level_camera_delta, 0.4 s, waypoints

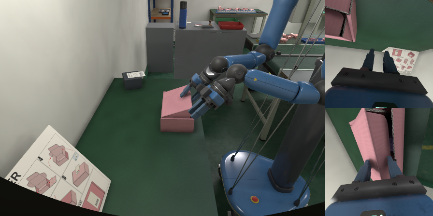R 121 534 879, -60 80 3, 80 60 -5, 48. L 123 480 664, -70 69 -19, 16 -11 -98, 28. Base. Camera 648, 0 56 83, 100 1 0

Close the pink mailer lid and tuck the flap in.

R502503500500500493499 L500501500 B500500500
